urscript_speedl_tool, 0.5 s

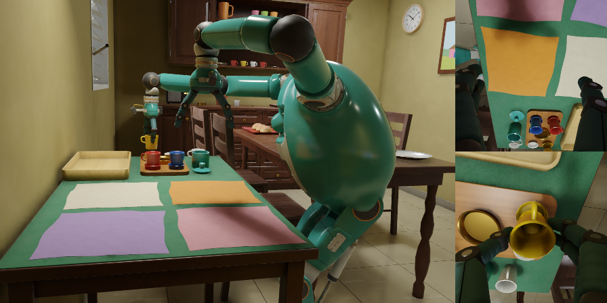R -310 226 1537, -1 100 1, -41 -2 91, 43, tips 0 -30 145, 12 29 146, -12 31 146. L -60 103 1043, 0 100 0, -97 0 -24, 126, tips 0 75 145, 12 -74 147, -12 -74 147. Base. Camera 1105, 1 17 98, 100 -4 0

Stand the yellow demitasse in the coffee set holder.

speedl(in_tool([0.002, 0.000, 0.024, 0.00, 0.00, 0.00]), a=5) # right
rq_move(198) # right
set_thumb([0.000, 0.000, 0.000]) # right
set_index([0.000, 0.000, 0.000]) # right
set_middle([0.000, 0.000, 0.000]) # right
speedl(in_tool([0.000, 0.000, 0.000, 0.00, 0.00, 0.00]), a=5) # left
rq_move(0) # left
set_thumb([0.000, 0.000, 0.000]) # left
set_index([0.000, 0.000, 0.000]) # left
set_middle([0.000, 0.000, 0.000]) # left
set_base([0.000, 0.000, 0.000])
